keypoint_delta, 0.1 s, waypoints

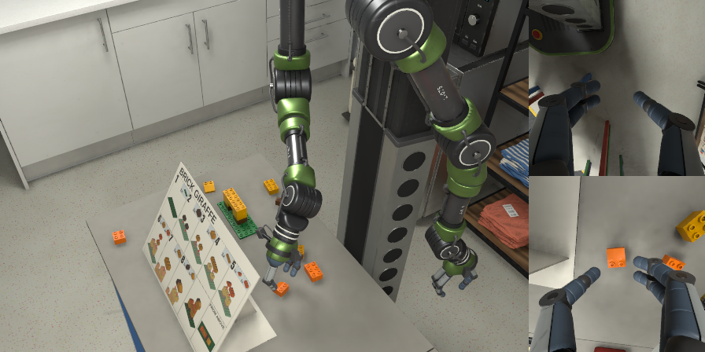R 27 1126 838, 0 100 0, 65 0 76, 46, tips 0 -32 145, 12 31 147, -12 31 147. L 516 1301 928, 2 100 0, 98 -2 20, 46, tips 0 32 145, 12 -31 147, -12 -31 147. Base. Camera 1985, -1 68 73, 100 2 0

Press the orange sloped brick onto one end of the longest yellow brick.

R498506500503500504498500496t500500500i500500500m500500500 L499500500497500500505500501t500500500i500500500m500500500 B500500500
